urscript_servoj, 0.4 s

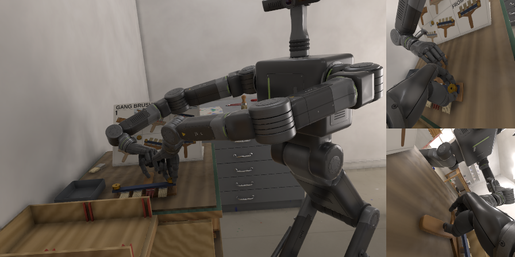R joints 76 44 -95 44 144 -104 -146, 461 -310 46, 1 47 -88, -72 61 32, 20, tips 14 22 124, 15 71 125, 6 43 74, -10 40 66, -21 39 60. L joints 84 -1 -97 69 100 -47 -24, 445 -183 63, 0 1 -100, -3 100 1, 19, tips 15 -29 124, 24 -62 125, 6 -64 125, -10 -40 59, -21 -39 54. Torso joints 329. Base. Camera 821 660 473, -48 -84 -25, -85 52 -10
servoj([1.3314, 0.7598, -1.6629, 0.7600, 2.5117, -1.8217, -2.5454]) # right
rq_move(202) # right
set_thumb([0.014, 0.022, 0.124]) # right
set_index([0.015, 0.071, 0.125]) # right
set_middle([0.006, 0.043, 0.074]) # right
set_ring([-0.010, 0.040, 0.066]) # right
set_little([-0.021, 0.039, 0.060]) # right
servoj([1.4605, -0.0193, -1.6861, 1.2042, 1.7366, -0.8177, -0.4192]) # left
rq_move(205) # left
set_thumb([0.015, -0.029, 0.124]) # left
set_index([0.024, -0.062, 0.125]) # left
set_middle([0.006, -0.064, 0.125]) # left
set_ring([-0.010, -0.040, 0.059]) # left
set_little([-0.021, -0.039, 0.054]) # left
set_torso([0.329])
set_base([0.000, 0.000, 0.0000])

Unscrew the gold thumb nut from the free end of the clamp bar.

servoj([1.3214, 0.7491, -1.6654, 0.7401, 2.5111, -1.8261, -2.5511]) # right
rq_move(174) # right
set_thumb([0.020, 0.012, 0.125]) # right
set_index([0.015, 0.072, 0.125]) # right
set_ring([-0.011, 0.040, 0.066]) # right
servoj([1.5026, 0.0028, -1.7556, 1.4246, 1.1599, -0.8171, 0.6150]) # left
rq_move(247) # left
set_thumb([0.017, -0.043, 0.120]) # left
set_index([0.023, -0.054, 0.123]) # left
set_middle([0.006, -0.056, 0.122]) # left
set_ring([-0.010, -0.041, 0.057]) # left
set_little([-0.021, -0.041, 0.051]) # left
set_base([0.000, 0.000, 0.0003])
